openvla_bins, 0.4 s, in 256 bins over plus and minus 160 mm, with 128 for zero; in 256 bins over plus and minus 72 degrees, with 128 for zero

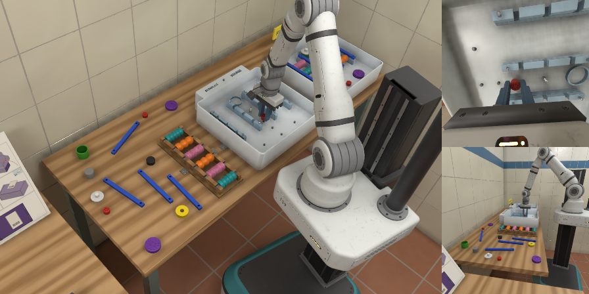R 163 -119 1697, -6 67 74, -68 -57 46, 21. Base. Camera 1255, 7 -66 -75

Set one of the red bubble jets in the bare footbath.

128 132 133 128 128 128 1 128 128 128
